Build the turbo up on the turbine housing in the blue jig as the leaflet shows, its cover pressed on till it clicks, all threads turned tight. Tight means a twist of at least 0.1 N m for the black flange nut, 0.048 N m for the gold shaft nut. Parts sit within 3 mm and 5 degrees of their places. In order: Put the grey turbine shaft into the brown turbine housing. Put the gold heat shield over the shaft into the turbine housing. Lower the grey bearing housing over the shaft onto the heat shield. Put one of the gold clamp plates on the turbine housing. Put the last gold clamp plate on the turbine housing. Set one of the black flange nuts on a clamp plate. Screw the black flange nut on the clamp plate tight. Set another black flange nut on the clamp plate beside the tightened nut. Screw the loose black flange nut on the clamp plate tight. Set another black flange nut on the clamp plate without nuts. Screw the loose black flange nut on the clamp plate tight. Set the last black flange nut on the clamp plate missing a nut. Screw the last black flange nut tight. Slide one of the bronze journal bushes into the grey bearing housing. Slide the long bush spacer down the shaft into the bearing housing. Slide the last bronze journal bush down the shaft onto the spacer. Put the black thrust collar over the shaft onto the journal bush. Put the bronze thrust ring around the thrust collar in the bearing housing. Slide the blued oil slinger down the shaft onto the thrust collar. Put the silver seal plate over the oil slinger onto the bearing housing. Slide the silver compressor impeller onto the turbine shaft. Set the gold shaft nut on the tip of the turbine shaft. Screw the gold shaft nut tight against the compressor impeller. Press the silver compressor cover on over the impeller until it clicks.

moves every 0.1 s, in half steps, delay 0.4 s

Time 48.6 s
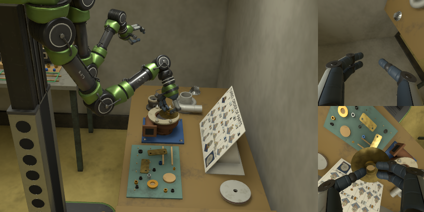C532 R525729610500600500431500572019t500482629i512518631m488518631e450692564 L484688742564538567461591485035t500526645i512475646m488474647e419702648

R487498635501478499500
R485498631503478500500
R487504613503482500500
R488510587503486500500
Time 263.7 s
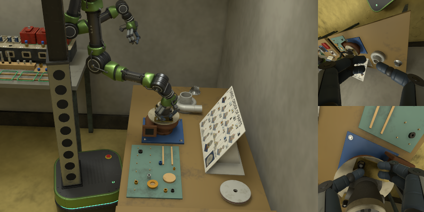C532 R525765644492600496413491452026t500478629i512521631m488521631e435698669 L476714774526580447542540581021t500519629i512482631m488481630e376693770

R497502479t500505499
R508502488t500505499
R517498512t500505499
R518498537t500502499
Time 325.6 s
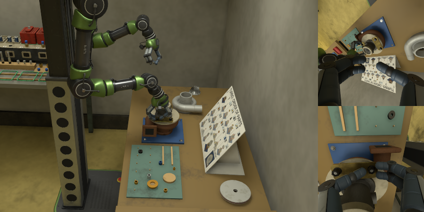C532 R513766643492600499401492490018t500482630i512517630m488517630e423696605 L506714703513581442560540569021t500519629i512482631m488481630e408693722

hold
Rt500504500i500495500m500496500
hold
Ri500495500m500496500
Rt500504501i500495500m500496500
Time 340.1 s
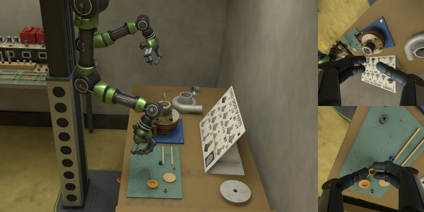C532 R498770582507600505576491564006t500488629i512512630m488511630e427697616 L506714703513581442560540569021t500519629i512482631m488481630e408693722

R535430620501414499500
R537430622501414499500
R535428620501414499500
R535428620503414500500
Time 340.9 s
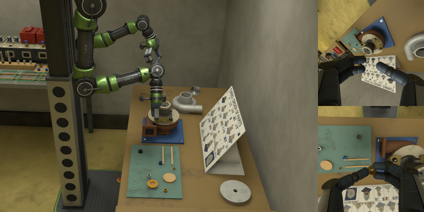C532 R511746623499600508485492598006t500488629i512512630m488511630e427697608 L506714703513581442560540569021t500519629i512482631m488481630e408693722

R528448600501430499500
R520466577503444500500
R511486547503466500500
R505500523501482499500
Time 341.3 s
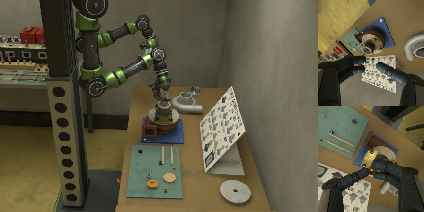C532 R517734644494600507439491579006t500488629i512512630m488511630e437698611 L506714703513581442560540569021t500519629i512482631m488481630e408693722

hold
hold
hold
hold
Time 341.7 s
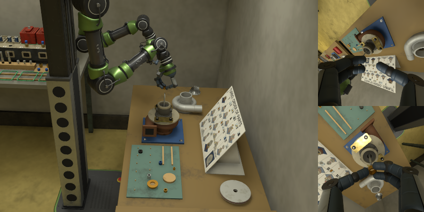C532 R521727659492600504415491551006t500488629i512512630m488511630e445698617 L506714703513580442560540569021t500519629i512482631m488481630e408693722

hold
R499504499501500501500
R499508499500500503500
R499516499500502506500
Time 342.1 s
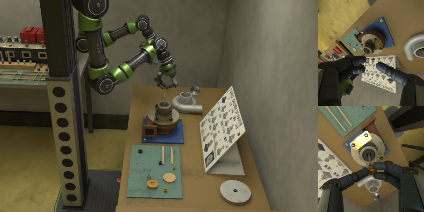C532 R521728660493600505413491549006t500488629i512512630m488511630e445698617 L506714703513581442560540569021t500519629i512482631m488481630e408693722

R499522499500502506500
R499526499
R499526499500500503500
R497524497501500501500
R497524497
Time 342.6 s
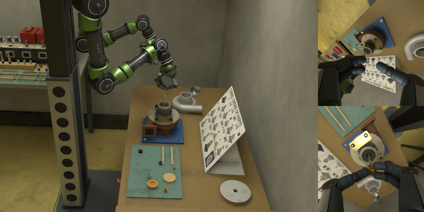C532 R521729660491599505414490549006t500488629i512512630m488511630e445698617 L506714703513580442560540569021t500519629i512482631m488481630e408693722

R497526500
R497532500
R497542500
R499552499
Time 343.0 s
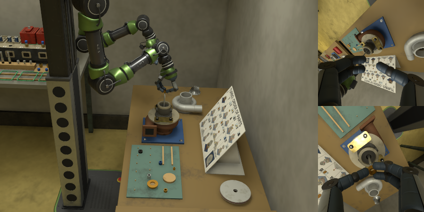C532 R522734660489599505414488550006t500488629i512512630m488511630e445698617 L506714703513580442560540569021t500519629i512482631m488481630e408693722

R499558499
R499558499
R497552500
R497542500
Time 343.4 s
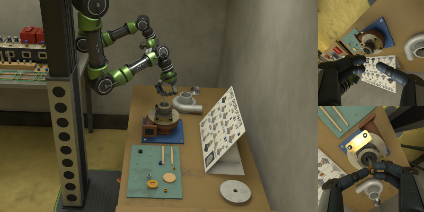C532 R522739660489599505414487550006t500488629i512512630m488511630e444698616 L506714703513580442560540569021t500519629i512482631m488481630e408693722

R497528500
R499516499
hold
hold
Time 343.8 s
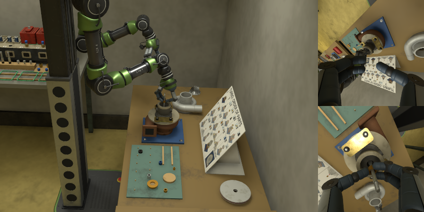C532 R522749660488599505414487550006t500488629i512512630m488511630e443698615 L506714703513581442560540569021t500519629i512482631m488481630e408693722

hold
hold
hold
hold
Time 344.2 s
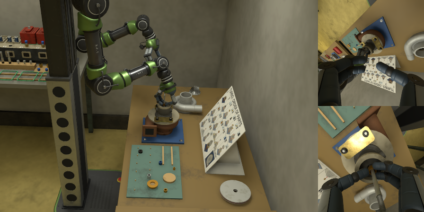C532 R522753660489599505414487550006t500488629i512512630m488511630e443698615 L506714703513580442560540569021t500519629i512482631m488481630e408693722

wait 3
Rt500501499i500499499m500499499
Rt500499500i500499500m500499500
Rt500498500i500501500m500502500
Rt500497500i500503500m500503500
Rm500503500
hold
hold
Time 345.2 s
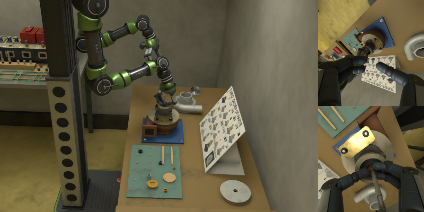C532 R522753660489599505414488550007t500488628i512512630m488511630e443698615 L506714703513580442560540569021t500519629i512482631m488481630e408693722

Rt500498501
hold
hold
R499496499t500498501
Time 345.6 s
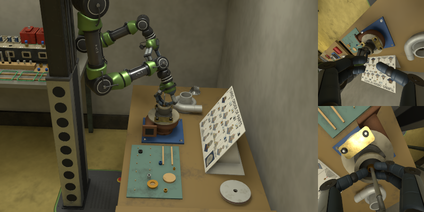C532 R522753660489599505414488550011t500486628i512515630m488514630e443698615 L506714703513580442560540569021t500519629i512482631m488481630e408693722

R499490499
R499476499t500498501
R497456500m500501500
R497430500
R496408498
R495404486500504500500
R493412466499512501500i500501500
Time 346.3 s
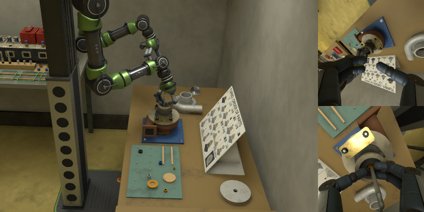C532 R522752660489599505414488550014t500484629i512515630m488514630e443698615 L506714703513580442560540569021t500519629i512482631m488481630e408693722

R487436433499524501500
R481462400499538501500
R476484375499546499500
R474496360499552499500
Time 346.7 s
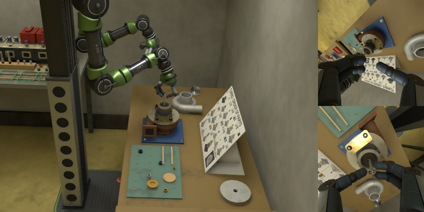C532 R521738659489599506414488550015t500483629i512515630m488515630e443698616 L506714703513580442560540569021t500519629i512482631m488481630e408693722

R474500358497554500500
R473502359497554500500
R474514363497554500500
R475530367497554500500
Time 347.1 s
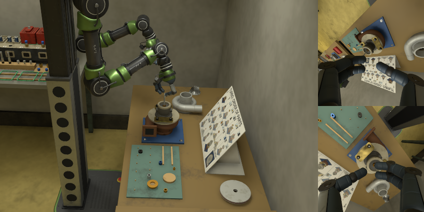C532 R519730645490599507425488565015t500483629i512516630m488515630e439698612 L506714703513580442560540569021t500519629i512482631m488481630e408693722

R478554376497554500500
R480576387496554498500
R480594396496554498500
R481602400496554498500
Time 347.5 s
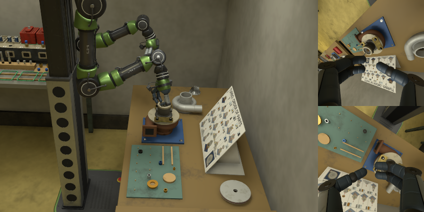C532 R515730620493599510450488586015t500483629i512516630m488515630e430698610 L506714703513580442560540569021t500519629i512482631m488481630e408693722

R482606402497554500500
R482606402497554500500
R482606402497554500500
R481606403496554498500
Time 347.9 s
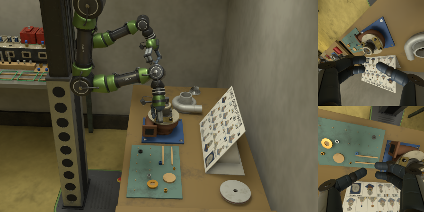C532 R511741600497599511480489597015t500483629i512516630m488515630e424697612 L506714703513580442560540569021t500519629i512482631m488481630e408693722

R482604405496554498500
R483602409496552498500
R486588420497544500500
R489566439497532500500
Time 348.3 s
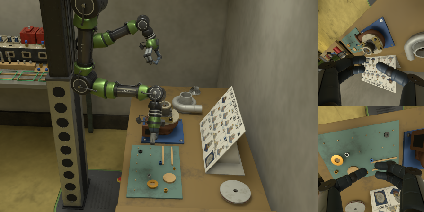C532 R508760583500599511512489599015t500483629i512516630m488515630e427697615 L506714703513581442560540569021t500519629i512482631m488481630e408693722

R491540461497520500500
hold
R497506494
hold
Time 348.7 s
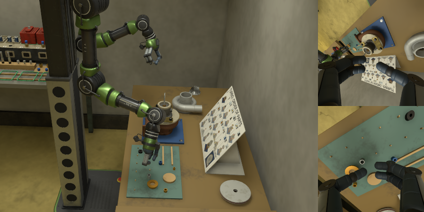C532 R505777567503600509542490590015t500483629i512516630m488515630e435698614 L506714703513581442560540569021t500519629i512482631m488481630e408693722

hold
hold
hold
hold
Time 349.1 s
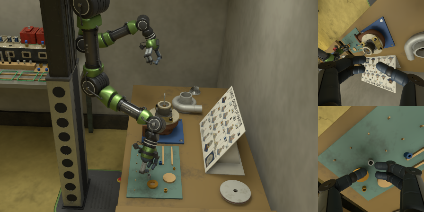C532 R504782562504600508549491586015t500483629i512516630m488515630e439698612 L506714703513581442560540569021t500519629i512482631m488481630e408693722

hold
R500498503
hold
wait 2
R497508500t500496500i500503500m500504500
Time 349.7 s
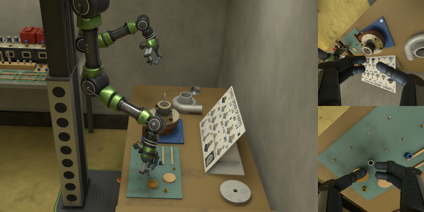C532 R504782562504600508549491587015t500483629i512516630m488515630e439698612 L506714703513581442560540569021t500519629i512482631m488481630e408693722

R497520500500502500500
R497536500t500497500i500503500
R500548500
R500550500
R500546500
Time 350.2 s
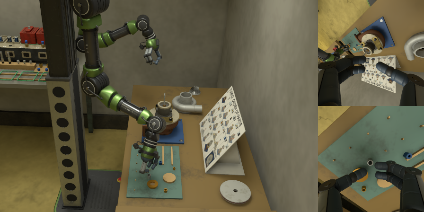C532 R505783562504600508549491587016t500483629i512516630m488516630e439698612 L506714703513581442560540569021t500519629i512482631m488481630e408693722

R499534501
R499522501
hold
hold
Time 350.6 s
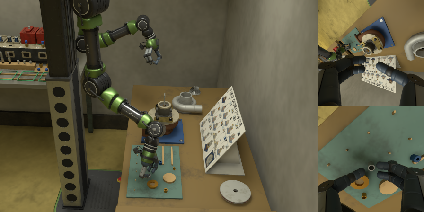C532 R505790562504600508550491586022t500480629i512519631m488519631e442698611 L506714703513581442560540569021t500519629i512482631m488481630e408693722

hold
R497502500501500499500
Rt500499501
hold
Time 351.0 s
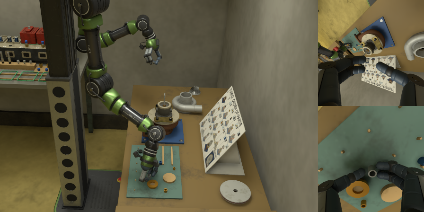C532 R505795562504600507550492586022t500480629i512519631m488519631e444698609 L506714703513581442560540569021t500519629i512482631m488481630e408693722

R499502501t500503501i500496500m500496500
R499500501t500504501i500495500m500495500
Ri500495500m500495500
Rt500504501i500495500m500495500
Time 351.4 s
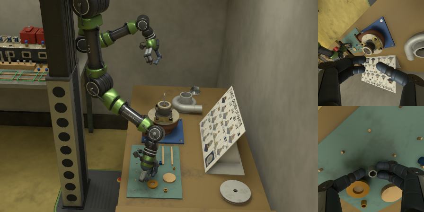C532 R505795562505600508550491586021t500481628i512519631m488519631e444698609 L506714703513581442560540569021t500519629i512482631m488481630e408693722

Rt500504501i500495500m500495500
Rt500504500i500495500m500495500
Rt500499500i500499500m500495500
R499500501t500501499i500499499m500499499
Rt500503498i500498498m500499498
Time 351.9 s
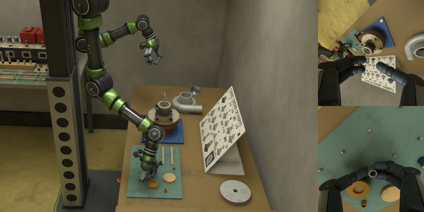C532 R505795562505600508550491586012t500485629i512514631m488514631e443698609 L506714703513581442560540569021t500519629i512482631m488481630e408693722

Rt500505498i500497498
Rt500504499
Rt500503499m500498499
hold
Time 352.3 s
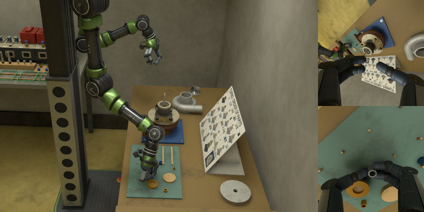C532 R505795562505600508550491586008t500486629i512512631m488510631e443698610 L506714703513581442560540569021t500519629i512482631m488481630e408693722

hold
R499494501
R499488501
R498474504500498500500
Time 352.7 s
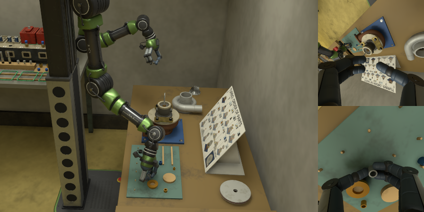C532 R505795562505600508550491586007t500488629i512512630m488511630e443698610 L506714703513581442560540569021t500519629i512482631m488481630e408693722

R500458511500494500500
R503440533500484500500
R508430558500474500500
R514424588500460500500
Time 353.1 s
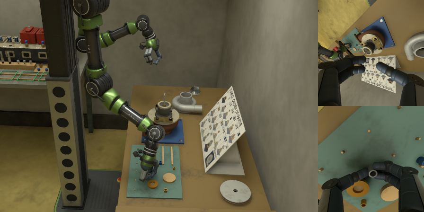C532 R505794562505600508550491586007t500488629i512512630m488511630e443698610 L506714703513581442560540569021t500519629i512482631m488481630e408693722

R516422608500452500500
R517422618500446500500
R518422620501444499500
R520422621501442499500
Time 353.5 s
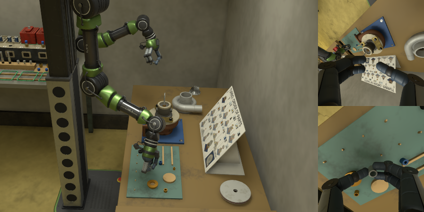C532 R506784569504600508541491591007t500488629i512512630m488511630e438698613 L506714703513581442560540569021t500519629i512482631m488481630e408693722

R520422621501442499500
R520422621503444500500
R520422621503444500500
R520422621501444501500
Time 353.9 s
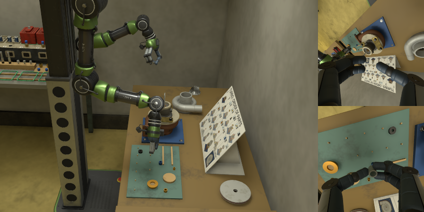C532 R509770589501600508510492599007t500488629i512512630m488511630e428697614 L506714703513581442560540569021t500519629i512482631m488481630e408693722

R520422624500442500500
R520422624500442500500
R521422622503444500500
R521422622503444500500
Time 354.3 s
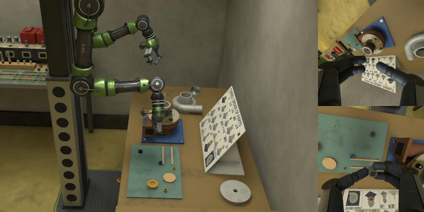C532 R513757609498600508477492597007t500488629i512512630m488511630e424697611 L506714703513581442560540569021t500519629i512482631m488481630e408693722

R521422622503444500500
R520424621501444501500
R518426617501446501500
R516442602501452501500
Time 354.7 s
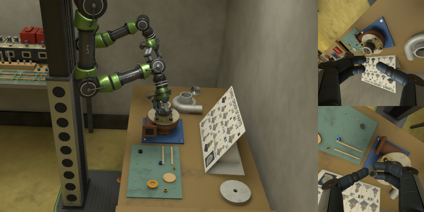C532 R516743631496600507446492584007t500488629i512512630m488511630e429697609 L506714703513581442560540569021t500519629i512482631m488481630e408693722

R511460582501462499500
R505484550501476499500
R502498523
R500504506
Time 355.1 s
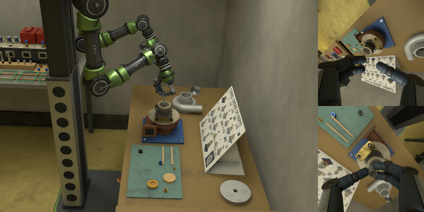C532 R520730651493600505421492561007t500488629i512512630m488511630e440698613 L506714703513581442560540569021t500519629i512482631m488481630e408693722

hold
hold
hold
R497502500
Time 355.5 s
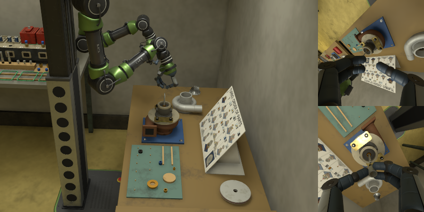C532 R522727660493600504413492549007t500488629i512512630m488511630e445698617 L506714703513580442560540569021t500519629i512482631m488481630e408693722

R497508497
R497516497500500503500
R496524496
R497526497
R497526497
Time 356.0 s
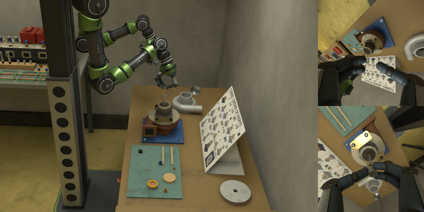C532 R522728660493600505414492550007t500488629i512512630m488511630e445698617 L506714703513580442560540569021t500519629i512482631m488481630e408693722

R499524499
R499524499
R496528498
R496532498
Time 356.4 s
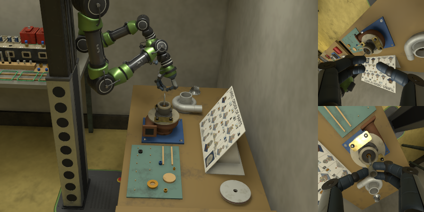C532 R521731660492600504414490549007t500488629i512512630m488511630e444698616 L506714703513580442560540569021t500519629i512482631m488481630e408693722

R497542500
R499550499
R500556500
R499558499
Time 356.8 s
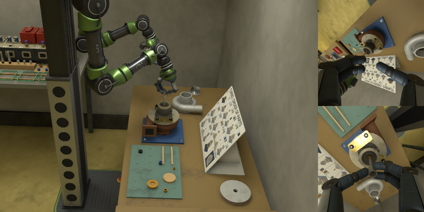C532 R522736660492600504414490550007t500488629i512512630m488511630e443698616 L506714703513580442560540569021t500519629i512482631m488481630e408693722

R499552499
R499544499
R499528499
R497516500
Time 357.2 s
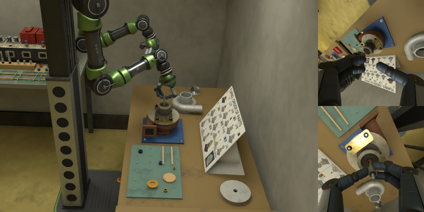C532 R521744660491600504414490550007t500488629i512512630m488511630e442698615 L506714703513581442560540569021t500519629i512482631m488481630e408693722

R497506500
R497502500
hold
hold
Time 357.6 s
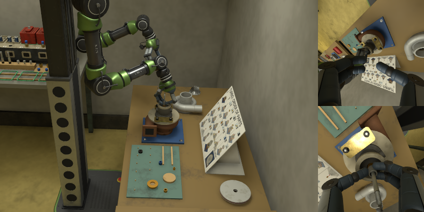C532 R522752660492600504414490550007t500488629i512512630m488511630e442698615 L506714703513581442560540569021t500519629i512482631m488481630e408693722

hold
Rm500498500
Rt500501500i500499500m500499500
Rt500499500i500501500m500501500
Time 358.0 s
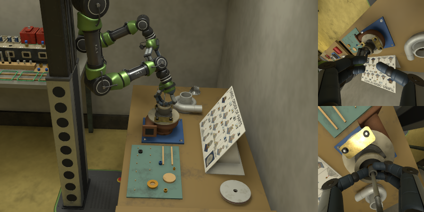C532 R521753660492600504414491550007t500488629i512512630m488511630e442698614 L506714703513580442560540569021t500519629i512482631m488481630e408693722

Rt500498500i500502500m500502500
Rt500497500i500503500m500503500
hold
Rt500498500
